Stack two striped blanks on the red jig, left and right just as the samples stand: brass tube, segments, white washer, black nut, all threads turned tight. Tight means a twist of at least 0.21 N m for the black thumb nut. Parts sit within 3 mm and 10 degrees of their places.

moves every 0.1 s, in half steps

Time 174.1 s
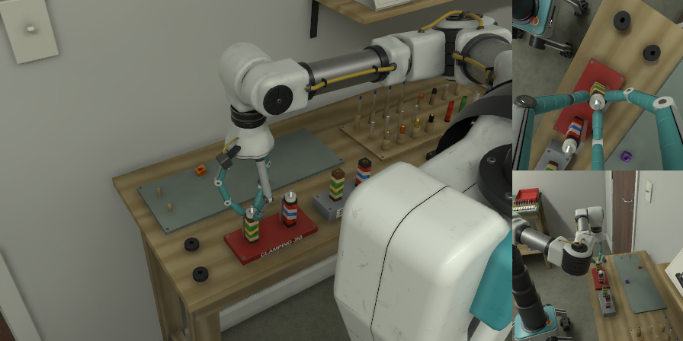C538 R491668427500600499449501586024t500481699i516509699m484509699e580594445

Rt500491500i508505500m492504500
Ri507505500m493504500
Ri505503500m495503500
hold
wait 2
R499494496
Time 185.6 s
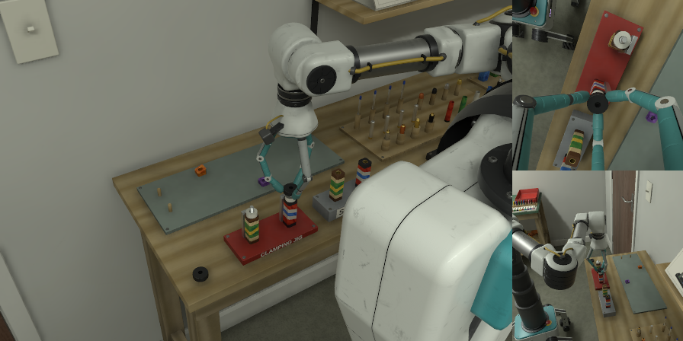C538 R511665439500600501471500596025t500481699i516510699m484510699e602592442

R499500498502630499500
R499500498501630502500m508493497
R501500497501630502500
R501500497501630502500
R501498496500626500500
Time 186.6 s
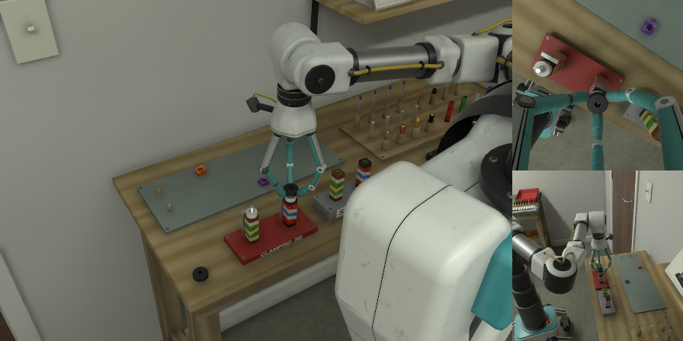C538 R511665439501600500586499551025t500481699i516510699m484509699e601596441

R499498498500500500500
R501500497500482500500t500504499i494497499m505497499
R501502497500436500500t500501500i499500500m501499500
R501504496499388498500t500499500i501500500m499500500e505486502
R501504496499356498500t500498500i502500500m499501500
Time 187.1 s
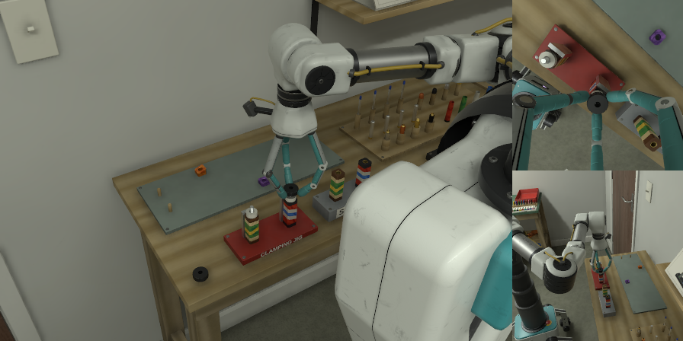C538 R511665439501600500569499572027t500480699i517511699m483509699e601596441

R499500498499344498500t500498500i502500500m498502500
R499498498498340501500t500498500i502500500m498502500
R499498498498338501500
R499498498497336499500t500498500i502501500m498501500e506482504
R499498498499336498500
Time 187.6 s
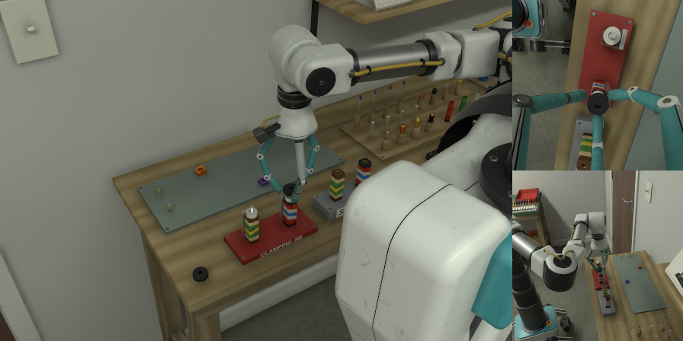C538 R511666439501600500468500595033t500477699i520512699m480511699e602593441

R499496496499338498500m499501500
R499496496500338500500i501500500
R501496496498338501500t500499500
R501498497500336500500e506486500
R499498498499336498500
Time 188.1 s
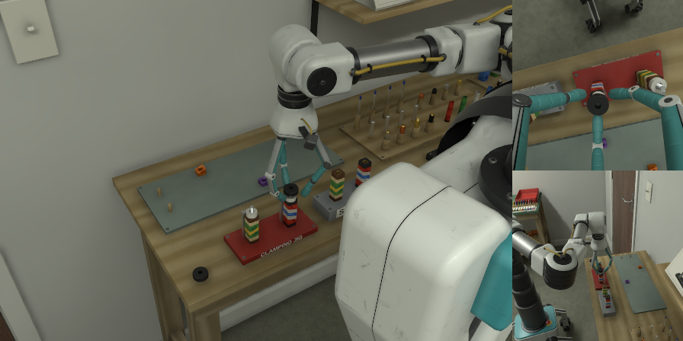C538 R511666439500600500401500513036t500475699i521512699m479512699e602591442

R499498498499336498500
R499498496499338498500e505484502
R499498496499338498500
R499496498500338500500
R499498496498338501500
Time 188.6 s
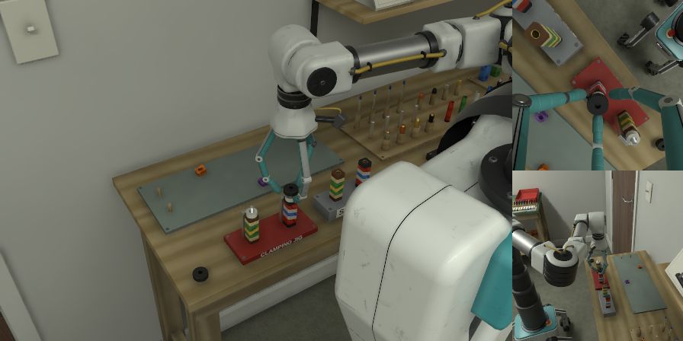C538 R511666439501600501446501416036t500475699i521512699m479512699e601588443

R499498498498336501500
R501498497499336498500e507484502
R501498497499336498500
R501498496499338498500
R499496496500338500500
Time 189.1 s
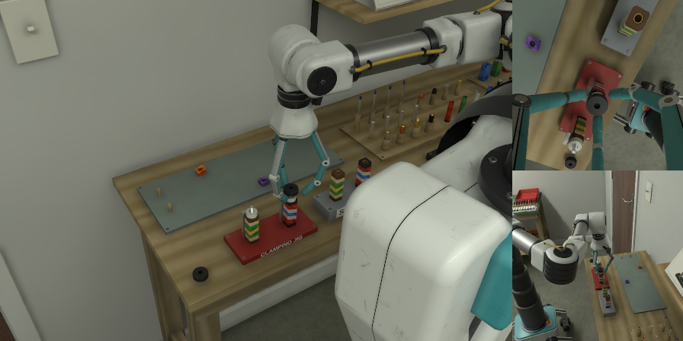C538 R511666439501600500552500415036t500475699i521512699m479512699e601586443

R499498496500338500500
R499496498500338500500e504486501
R499496498500356500500
R499498498500400500500
hold
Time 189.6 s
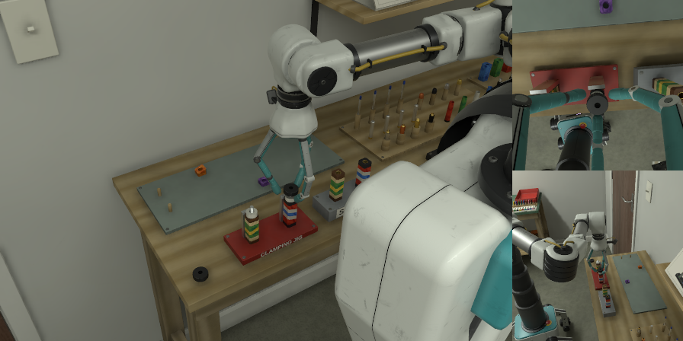C538 R511666439501600500600499499036t500475699i521512699m479512699e601584443

hold
hold
hold
Ri499500500
Rt500506500i496498500m503498500
R499496496t500510500
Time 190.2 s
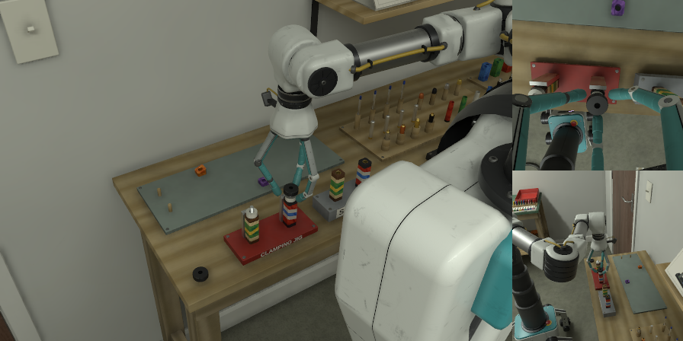C538 R511666439500600500600500508033t500477699i520512699m480512699e601584443

Rt500504500i496498500m503498500
Rt500498500i496498500m503498500
Rt500498500m503498500
Rt500501500i500499500m499500500
Rt500505499i495497498m505498499
R499498498500502500500t500509497i489494496m510495496
R501498497500538500500t500509497m510494496
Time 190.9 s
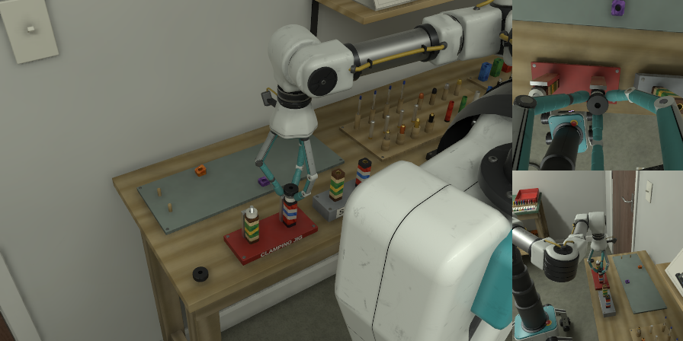C538 R511666439500600500600500508025t500481699i517509699m484510699e601584444

R501498497500582500500t500506498i491495497m508495497
R501496497500622500500t500505499m506495498
R499496498500642500500i491496497e508506497
R499498498500648500500m506496498
R499498496502650499500
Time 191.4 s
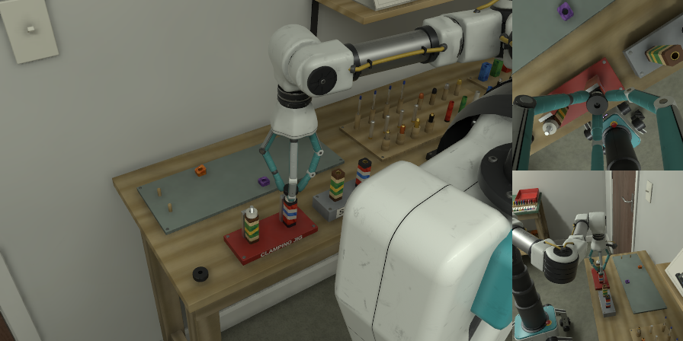C538 R511666439500600500579500438025t500481699i516509699m483509699e601585443

R499498496502650499500
R499498496502652499500t500506498m508495497
R501498496503652501500i492496498m507495498e509506497
R501496497503652501500t500507498i491496497m508495497
R501496497501652502500
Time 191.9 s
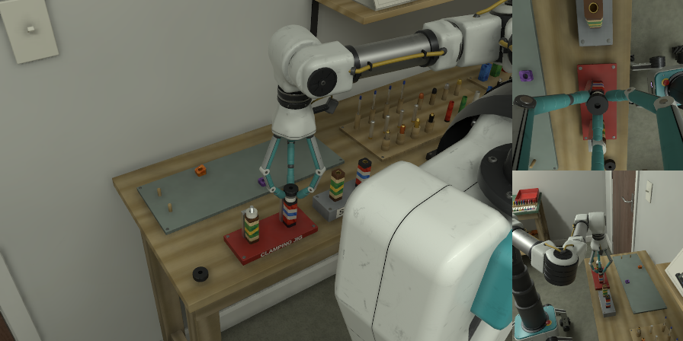C538 R511666439500600501487501401025t500481699i516509699m484510699e602587443

R501498497500652500500t500505499i492496498m507495498
R499498496500652500500
R499498496502652499500e499508498
R499498496502652499500
R499498498502650499500
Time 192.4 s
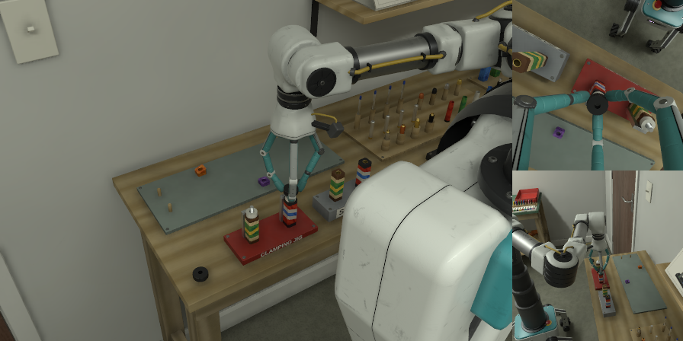C538 R511666439501600501408501461025t500481699i516509699m483510699e601589442

R501498497501650502500
R501498497501652502500
R501498497503652501500e505510496
R501498496502652499500t500506498i490495497m508494497
R499498496502652499500
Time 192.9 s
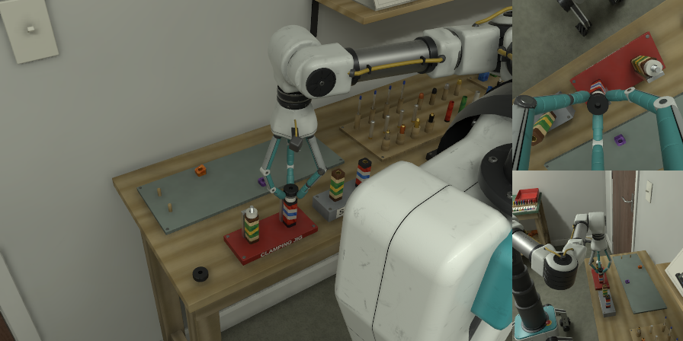C538 R511666439501600501420500560025t500481699i517509699m484510699e601592442

R499498498501652502500t500505499i491496497m507495498
R501498497501652502500e507508495
R501498497501652502500
R501498497502652499500t500506498i490495497m508494497
R501498497502650499500t500505498i491496497m507495497
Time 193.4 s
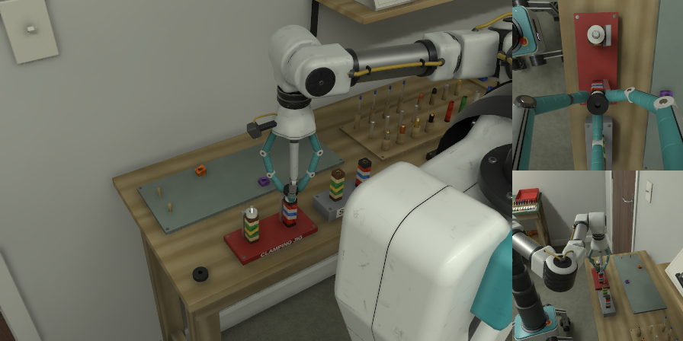C538 R511666439501600500512500599025t500481699i517509699m484510699e602594441

R499498496502650499500e503510497
R501498496503648501500
R499496496501614502500
R499496496500570500500
hold
